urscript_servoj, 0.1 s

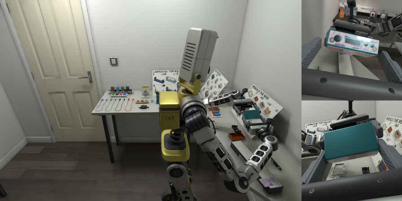R joints 33 29 -40 99 126 -49 102, 431 23 270, 0 100 8, 100 -1 9, 90. L joints 27 30 -16 103 -67 72 -63, 429 69 284, 1 -100 -9, -100 0 -9, 108. Torso joints 470. Base. Camera -112 -899 868, -6 89 -45, 100 4 -4
servoj([0.5788, 0.5137, -0.6958, 1.7312, 2.2034, -0.8618, 1.7729]) # right
rq_move(46) # right
servoj([0.4670, 0.5320, -0.2847, 1.8039, -1.1732, 1.2540, -1.1035]) # left
rq_move(4) # left
set_torso([0.470])
set_base([0.000, 0.000, 0.0000])

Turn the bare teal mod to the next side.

servoj([0.7099, 0.6913, -0.7855, 1.8184, 2.0882, -0.8690, 1.9813]) # right
rq_move(139) # right
servoj([0.5480, 0.5375, -0.3965, 1.8527, -1.3148, 1.2110, -0.9682]) # left
set_base([0.000, 0.000, 0.0004])
